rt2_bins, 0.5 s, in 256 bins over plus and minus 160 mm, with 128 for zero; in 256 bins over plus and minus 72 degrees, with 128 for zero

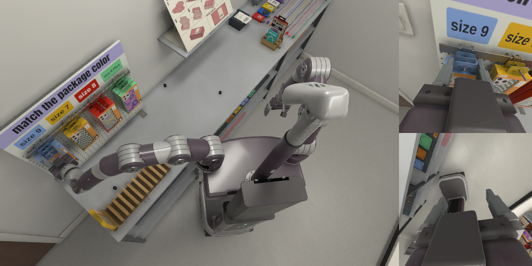R 344 -227 216, 0 0 -100, 0 -100 0, 94. L 140 860 400, 69 70 -17, 71 -71 -1, 55. Base. Camera -292 293 1435, 41 -7 -91, -11 -99 2

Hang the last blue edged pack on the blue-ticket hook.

0 128 128 128 128 128 128 0 129 129 127 128 128 128 54 128 128 128
